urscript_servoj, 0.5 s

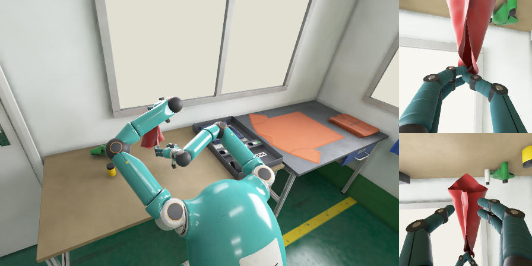R joints 141 25 -74 114 45 -112 14, 497 112 1014, 92 5 -38, -6 100 -1, 42, tips 0 -29 144, 12 30 146, -12 30 146. L joints 152 60 -69 98 -117 99 161, 613 118 1200, 87 12 -47, -14 99 0, 0, tips 0 3 141, 12 -6 144, -12 -7 145. Torso joints 302. Base. Camera -365 427 1727, 71 -44 -55, -48 -87 8
servoj([2.4674, 0.4442, -1.2872, 1.9868, 0.7892, -1.9581, 0.2514]) # right
rq_move(170) # right
set_thumb([0.000, -0.029, 0.144]) # right
set_index([0.012, 0.030, 0.146]) # right
set_middle([-0.012, 0.030, 0.146]) # right
servoj([2.6522, 1.0528, -1.1997, 1.7182, -2.0335, 1.7265, 2.8176]) # left
rq_move(255) # left
set_thumb([0.000, 0.003, 0.141]) # left
set_index([0.012, -0.006, 0.144]) # left
set_middle([-0.012, -0.007, 0.145]) # left
set_torso([0.302])
set_base([0.000, 0.000, 0.0000])

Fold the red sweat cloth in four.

servoj([2.6151, 0.3232, -1.4514, 1.7126, 0.9476, -1.9498, 0.3941]) # right
rq_move(179) # right
set_thumb([0.000, -0.027, 0.145]) # right
set_index([0.012, 0.027, 0.147]) # right
set_middle([-0.012, 0.027, 0.147]) # right
servoj([2.6580, 1.0529, -1.2040, 1.7160, -2.0309, 1.7242, 2.8170]) # left
set_thumb([0.000, -0.010, 0.133]) # left
set_index([0.012, 0.007, 0.138]) # left
set_middle([-0.012, 0.007, 0.139]) # left
set_torso([0.300])
set_base([0.000, 0.000, 0.0001])
